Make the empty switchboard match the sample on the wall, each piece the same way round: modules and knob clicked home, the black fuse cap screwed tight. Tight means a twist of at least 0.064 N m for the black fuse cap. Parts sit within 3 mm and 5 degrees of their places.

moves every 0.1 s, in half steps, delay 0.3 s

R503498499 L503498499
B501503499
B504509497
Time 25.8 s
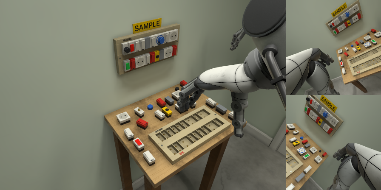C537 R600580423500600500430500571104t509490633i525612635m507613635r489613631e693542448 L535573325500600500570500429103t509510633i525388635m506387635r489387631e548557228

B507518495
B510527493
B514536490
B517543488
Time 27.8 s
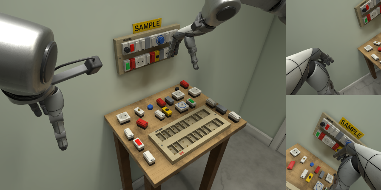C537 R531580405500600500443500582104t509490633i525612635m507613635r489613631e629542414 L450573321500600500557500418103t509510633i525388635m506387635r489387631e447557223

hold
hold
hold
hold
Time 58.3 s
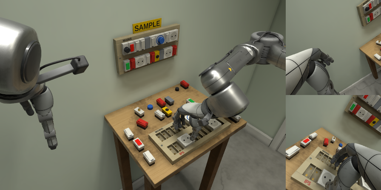C537 R533631368494600497444499583054t513515634i525585635m507585635r489585631e608572413 L447573321500600500556500417103t509510633i525388635m506387635r489387631e440558224

hold
hold
hold
R503500499
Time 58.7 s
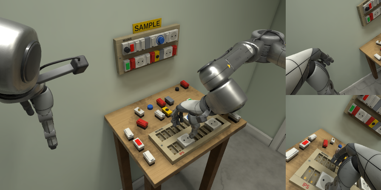C537 R533630369494600497444499583058t513514634i525588635m507588635r488588631e608571413 L447573321500600500556500417103t509510633i525388635m506387635r489387631e440558224

hold
R503500499
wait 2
Ri500501500
Rt499495501i500507501m500504501r500493499
Rt498486501i500516501m500512501r499472487
Rt497482500i500517500m500519500r500460466
Rt497483498i500516498m500519499r501466452
Rm500513499r502485457
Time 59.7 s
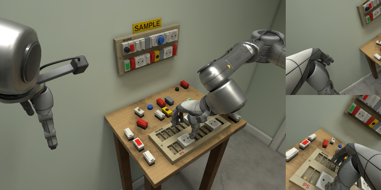C537 R533631369494600497444499583065t512510634i525593636m507590636r488583630e608572413 L447573321500600500556500417103t509510633i525388635m506387635r489387631e440558224

Rt499495499
hold
Rr500500497
R496498507500498500500t501506501i500494501m500496500r500500499
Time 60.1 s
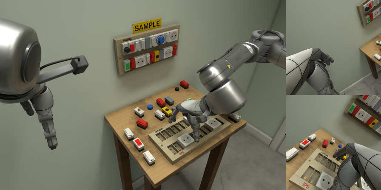C537 R533631369494600497444499583104t509490633i525612635m507612635r489543574e608572413 L447573321500600500556500417103t509510633i525388635m506387635r489387631e440558224

R482500520500496500500t501510501i500490501m500492500
R466500538501494498500t502511500i500489500m500490500
R450500555501494498500t502510500i500490500m500490500
R441500564503494499500t502509500i500490500m500490500
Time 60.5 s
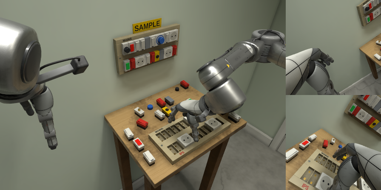C537 R531631371494600497443499582095t510496634i525606636m507609635r489543572e609571413 L447573321500600500556500417103t509510633i525388635m506387635r489387631e440558224

R438500564503494499500t502510500i500490500m500489500
R438500564503494499500t501504500i500496500m500490500e486508497
R437498566502494501500t501504500i500496500m500495500
R437500566502494501500t500502500i500498500m500499500
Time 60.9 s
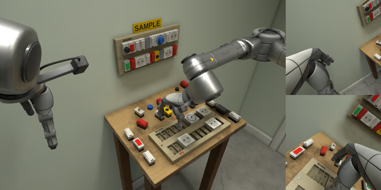C537 R520631382496600498440500580072t511507634i525594636m507597635r489543572e608570413 L446573321500600500556500417103t509510633i525388635m506387635r489387631e440558224

R437502566503494499500t501513499i500493499m500496499r500500498
R438508564503492499500t500501500i500499500m500498500r500500499
R441516564504492502500t500506500i500497500m500496500
R448520554504494502500t499495500i500503500m500501500r500500501
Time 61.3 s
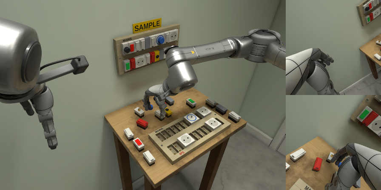C537 R506632396499600498436501577061t512512634i525588635m507590635r489543571e604571412 L447573321500600500556500417103t509510633i525388635m506387635r489387631e440558224

R463516539502496501500i500502500m500501500
R479510523502498501500
R493504510
hold
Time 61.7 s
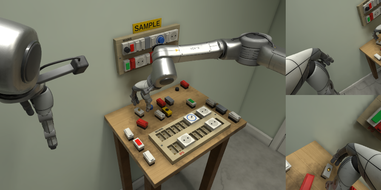C537 R493636409500600499432501573055t513516634i525587635m507587635r489543571e597573410 L446573321500600500556500417103t509510633i525388635m506387635r489387631e440558224

hold
hold
R502522501t501504500i500497500m500497500
R502542501t501506500i500495500m500496500
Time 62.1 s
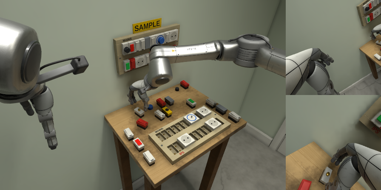C537 R491637411500600500432500573059t513513634i525588635m507588635r489543571e594574409 L447573321500600500556500417103t509510633i525388635m506387635r489387631e440558224

R502534501i500495500m500496500
R503516499t501504500i500495500m500496500 L503498499
Rt501503500i500495500m500496500
Rt500503500i500495500m500496500
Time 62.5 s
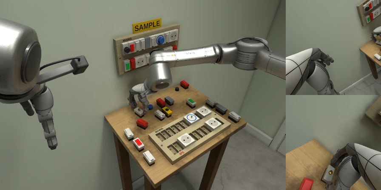C537 R491642412500600500432500573051t513518634i525585635m507585635r489543571e594576409 L446573321500600500556500417103t509510633i525388635m506387635r489387631e440558224

Rt500503500i500495500m500496500
Rt500499500i500501500m500496500
R503494499t500505500i500497500m500498500
R503488499t501519497i499491498m500493498r500500498
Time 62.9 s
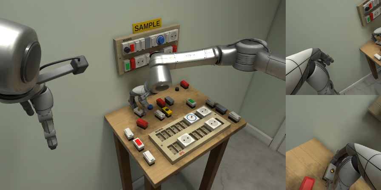C537 R491644412500600500432500573044t514520634i525579636m507580635r489543571e594577409 L446573321500600500556500417103t509510633i525388635m506387635r489387631e440558224

R504468497500502500500t503531492i499485497m500488496r500500497
R507450490500506500500t503533490i498484496m499486495r500500497
R522440468500508500500t503533490i498482496m499484495r500500497
R534438446500508500500t503532490r500500497e511470506
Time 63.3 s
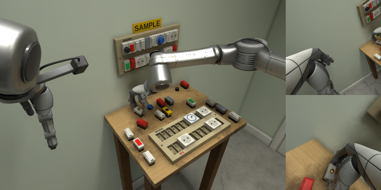C537 R491642411500600500432500573041t514521634i525578635m507579635r489543570e594577409 L446573321500600500556500417103t509510633i525388635m506387635r489387631e440558224

R542452430500508500500t503532490r500500497e511476506
R547468421500508500500t503532490r500501497e505482503
R549486417499508497500t503532490i498481495r500501497e497490501
R550498416499506497500t503532490r500501497e492498498
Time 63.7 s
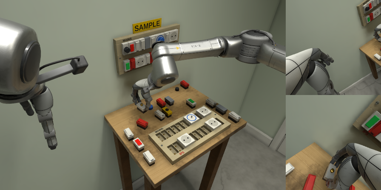C537 R496630403499600500436499577040t514523634i525578636m507579635r489543566e596570410 L446573321500600500556500417103t509510633i525388635m506387635r489387631e440557223

R548510415499506497500t503532490r500501497e486506497
R546516418499508497500t503532490e479512493
R537516436499508497500t503532490r500501499
R528514456t503532490r500501499
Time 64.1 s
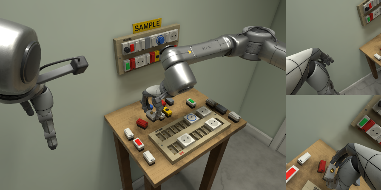C537 R506628385499600501440499580040t514522634i525578636m507579635r489545562e597567410 L446573321500600500556500417103t509510633i525388635m506387635r489387631e440558224

R515510476498502499500t502532490
Rt502532490
Rt502532490
Rt502532490
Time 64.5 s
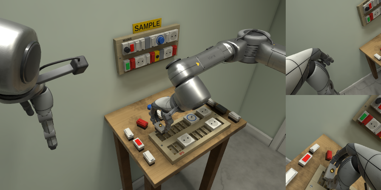C537 R513631373499600501444499583040t514522634i525578636m507579635r489546560e593569409 L446573321500600500556500417103t509510633i525388635m506387635r489387631e440557224

R504502500t502532490
R506520501496504503500t502532490
R508538502494506506500t502532490
R506538501494504506500t502532490
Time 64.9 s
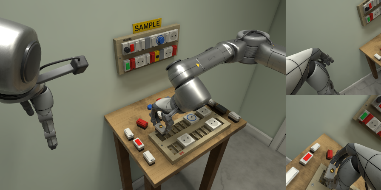C537 R513631373499600500444500583040t514522634i525578636m507579635r489546560e593570409 L446573321500600500556500417103t509510633i525388635m506387635r489387631e440557224

R504528500t502532490
R503520499t502532490
R503522499t502533490i498482495
R503524499t502533490
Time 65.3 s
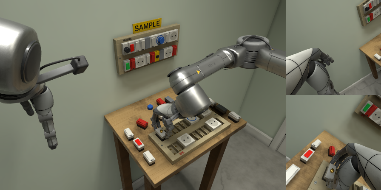C537 R513638373496600496447501585040t514522634i525578636m507579635r489546560e595575409 L447573321500600500556500417103t509510633i525388635m506387635r489387631e440557224

R503524499t502533490
R503524499t503533490
R503522499501500498500t503533490i499483496
Rt503533490
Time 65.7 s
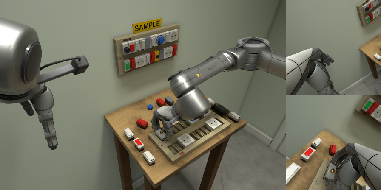C537 R513641373495600497447500585040t514522634i525578635m507578635r489546560e595577409 L447573321500600500556500417103t509510633i525388635m506387635r489387631e440557224

R504522497t503534490
R504520497t503534490
R503512499500500496500t503533490
R502504496504500493500t503533490
R500502496505500491500t503534490
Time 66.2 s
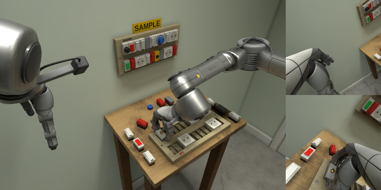C537 R513641373495600497447500585040t514522634i526577635m507578634r489546560e595577409 L447573321500600500556500417103t509510633i525388635m506387635r489387631e440558224

R500504496505500491500t503533490
R500508496t503533490
R502514496t503533490
R504520497t503533490
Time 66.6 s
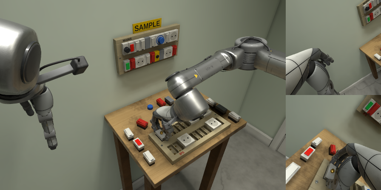C537 R513641373499600499447501585040t514522634i526577635m507578635r489546560e593576408 L446573321500600500556500417103t509510633i525388635m506387635r489387631e440558224

R503524499t503533491
Rt503533490
Rt503533490
Rt503533490
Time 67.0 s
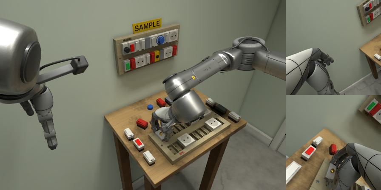C537 R513642373501600500447500585040t514522634i526577635m507578635r489546560e591576408 L447573321500600500556500417103t509510633i525388635m506387635r489387631e440557224

Rt503533490
Rt502526494i498487498m500489497
R504512497t501509499i499496499m500496499
R504504497t500499500i500501500m500501500
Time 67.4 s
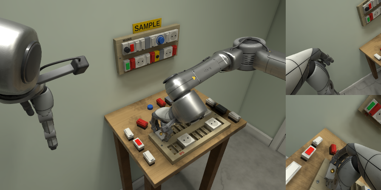C537 R513642373501600501447500585040t514521634i526577635m507578635r489546560e591576408 L447573321500600500556500417103t509510633i525388635m506387635r489387631e440558224

R504502497
R503498499i500501500
R498484499t500500499m500501500e496500498
R488468501t500498500i500503500m500503500
R462458507t499496500i500505500m500506500r500499503
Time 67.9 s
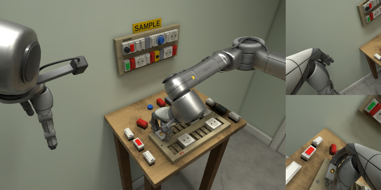C537 R513642373501600500447500585044t513519634i526578635m507579635r489546560e591576408 L446573321500600500556500417103t509510633i525388635m506387635r489387631e440558224

R437462512499502502500r500498506
R423474513t500499500i500503500r500498508
R420488514r500498507
R419502515501500503500r500499505
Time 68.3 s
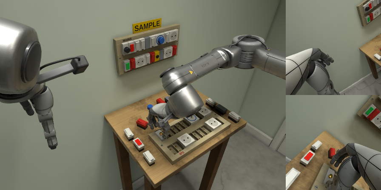C537 R509636374502600500447501585049t513517633i526582635m507583635r489546561e588573407 L447573321500600500556500417103t509510633i525388635m506387635r489387631e440557224

R423514516
R441518512501502503500
R461514509
R482506504502500505500
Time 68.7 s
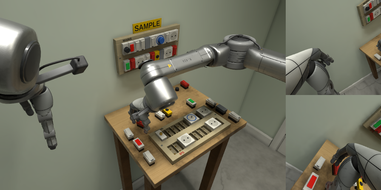C537 R491633377502600500448501586053t513516633i526585635m507586635r489543570e578571401 L446573321500600500556500417103t509510633i525388635m506387635r489387631e440557224

hold
hold
R503500499r500500501
R502504501
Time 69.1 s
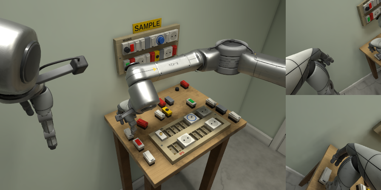C537 R481636379501600500449501586053t513516633i526585635m507586635r489543571e572573397 L446573321500600500556500417103t509510633i525388635m506387635r489387631e440557224

R502518501500502500500
R502530501500504500500e493530492
R503528499e495528493
R503520499
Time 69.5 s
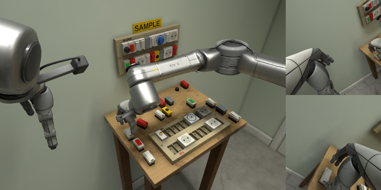C537 R481637379500600500449500586053t513516633i526585635m507586635r489543572e572574397 L446573321500600500556500417103t509510633i525388635m506387635r489387631e440557224

R503510499
hold
hold
hold
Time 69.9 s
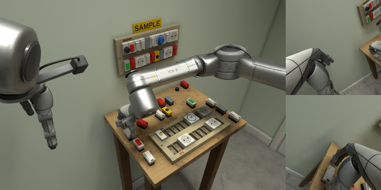C537 R481643379500600500450500587053t513516633i526585635m507586635r489543572e571578396 L446573321500600500556500417103t509510633i525388635m506387635r489387631e440557224

hold
hold
R503496499
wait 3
R503500499t500503501i500497501m500497501
R503502499t501505501i500496501m500496501
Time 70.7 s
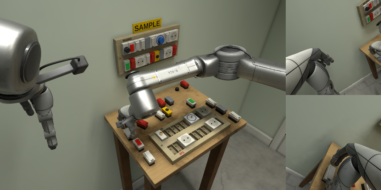C537 R481643379500600500450500587053t513516633i526585635m507586635r489543572e571578396 L446573321500600500556500417103t509510633i525388635m506387635r489387631e440557224

Ri500495500m500495500
Rt501505500i500494500m500494500
Rt501505500i500494500m500494500
Rt500502500i500499500m500499500
R503494499t501514498i499495499m500495498r500501498
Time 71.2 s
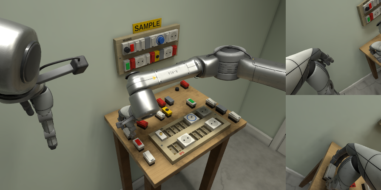C537 R481644379500600500450500587045t514520634i526580636m507581636r489543572e571578396 L446573321500600500556500417103t509510633i525388635m506387635r489387631e440557224

R504488500t502527493i498489497m499489496r500500497
R511466501t503534490i498484496m499485495r500500497
R523446499500498500500t503532490m499485495r500500497
R555440500500496500500t503533489i499481495m500482494r500500497
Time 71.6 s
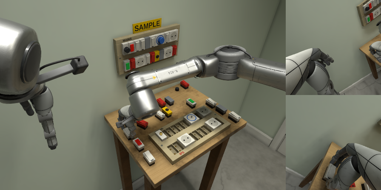C537 R481643379500600500450500587042t514521635i526579636m507579636r489544570e571578396 L446573321500600500556500417103t509510633i525388635m506387635r489387631e440557224

R586446501500496500500t503533489r500500497
R606464502498496499500t503533489r500500497
R613482502499496497500t503533490m499483494r500501497e584496543
R614498500499496497500t503533490i497482496r500501497e583500536
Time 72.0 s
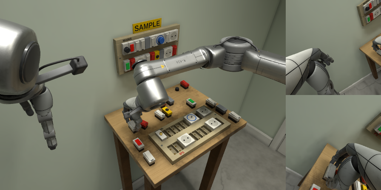C537 R489632380499600501449499586040t514523634i526579635m507579635r489544566e576572400 L446573321501600500556500417103t509510633i525388635m506387635r489387631e440557224

R609508500499496497500t503534490r500501497e581498530
R589510500499496497500t503534490r500501498e567502520
R561508501t503534489e549506515
R531504501t503534489r500502499
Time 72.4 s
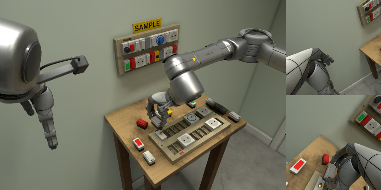C537 R512629380499600501446499584040t514523634i526578635m507579635r489545563e594569409 L447573321500600500556500417103t509510633i525388635m506387635r489387631e440557224

R512502499t503534489
Rt503534489
R503498499t503533489
R504500500t503533489
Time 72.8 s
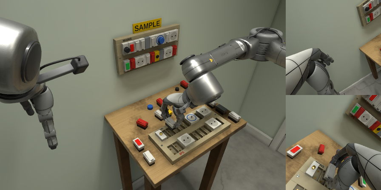C537 R523631380499600500444499583040t514523634i526578636m507579635r489546561e605569413 L447573321500600500556500417103t509510633i525388635m506387635r489387631e440557223

R507520499498502504500t503533489
R507538499496504507500t503533490
R507538499497504505500t503533490
R504528500t503533490
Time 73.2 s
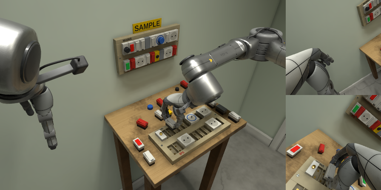C537 R523632380499600500445500583040t514523634i526578636m507579635r489547560e605569413 L446573321500600500556500417103t509510633i525388635m506387635r489387631e440557224

R503522499t503533490
R503522499t503533490
R503524499t503533490
R503524499t502533490
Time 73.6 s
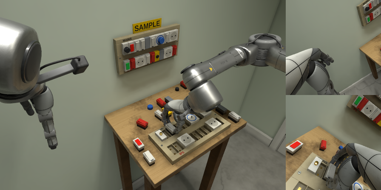C537 R524639380496600498447499585040t514523634i526578636m507579635r489547560e607575413 L446573321500600500556500417103t509510633i525388635m506387635r489387631e440557224

R503520499t502533490
R504516500t503534490
Rt503534490
Rt503534490
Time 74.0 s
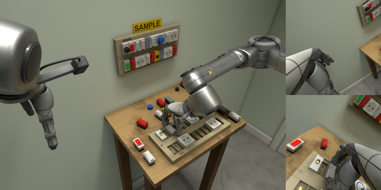C537 R524642380496600499447499585040t514522634i525578636m507579635r489547560e607577413 L447573321500600500556500417103t509510633i525388635m506387635r489387631e440557224

R504514500t502526493i499487497m499487496
R504506500t501509498i500495499m500496499
R504500500t500499500i500501500m500500501
R504498500m500501500
R504494500i500501500
R502478505501496498500t500501500i500501500m500501500
R495462518501492498500t500498500i500503500m500503500
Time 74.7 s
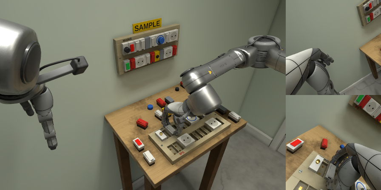C537 R524641380496600498447500585042t514521634i526579635m507579635r489547560e607576413 L446573321500600500556500417103t509510633i525388635m506387635r489387631e440558224

R483456548501490498500t499495500i500506500m500506500r500499503
R474464574501490498500t499493500i500507500m500508500r500497506
R469484588501490498500t499495500m500505500r500497507
R469506588501488498500t500498500m500502500r500498507
